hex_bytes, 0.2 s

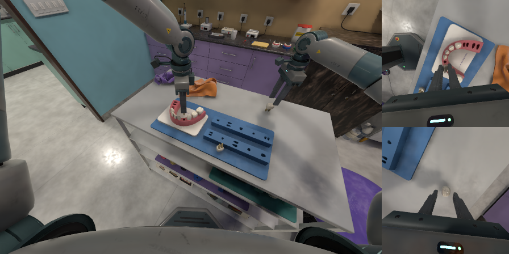R 436 425 536, -2 100 -1, 8 1 100, 50. L -33 385 424, 0 100 0, -7 0 100, 16. Base. Camera 511, 0 77 64, 100 0 0

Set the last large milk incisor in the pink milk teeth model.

7FA8058007FD7F27FE9BF800800800800800800FF3800800800
